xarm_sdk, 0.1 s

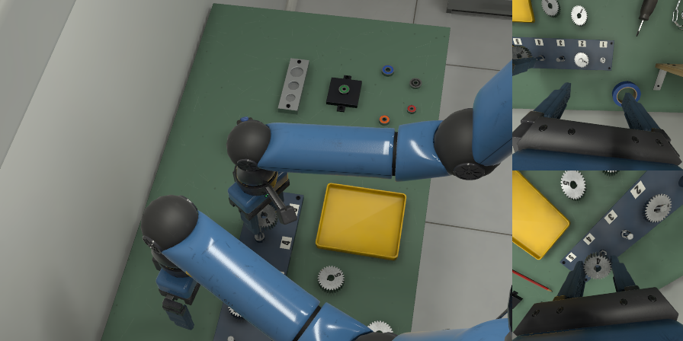R 523 -117 98, 0 0 -100, 42 91 0, 47. L 543 88 203, 0 0 -100, 0 100 0, 94. Camera 189 454 1315, 27 -46 -85, -93 -37 -9
right.set_servo_cartesian([523.4, -116.6, 97.8, 179.9, -0.1, 155.2])
right.set_gripper_position(428)
left.set_servo_cartesian([542.9, 88.4, 203.0, -180.0, -0.1, -180.0])
left.set_gripper_position(850)

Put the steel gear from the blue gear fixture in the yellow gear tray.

right.set_servo_cartesian([489.0, -136.5, 103.0, 180.0, -0.3, 155.2])
right.set_gripper_position(339)
left.set_servo_cartesian([542.7, 88.5, 203.2, -180.0, 0.0, -180.0])
